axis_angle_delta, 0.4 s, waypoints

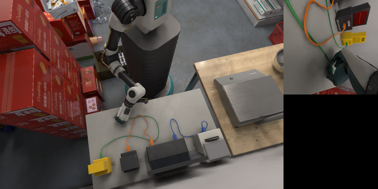R 283 -497 851, -40 -47 -79, 75 -66 1, 0, tips 17 35 106, 19 54 108, 7 43 74, -10 40 66, -21 39 59. Base. Camera 578 -508 1844, -31 21 -93, 62 79 -3

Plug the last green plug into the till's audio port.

position: 0.1 0.3 1.4; rotation: -0.32 0.70 -0.64 0.9; thumb: 0.1 0.7 -0.3; index: 0.1 -0.5 -0.3; middle: 0.0 0.0 -0.5; ring: 0.0 0.0 -0.5; little: 0.1 0.1 -0.4
base: 0.0 0.0 0.0
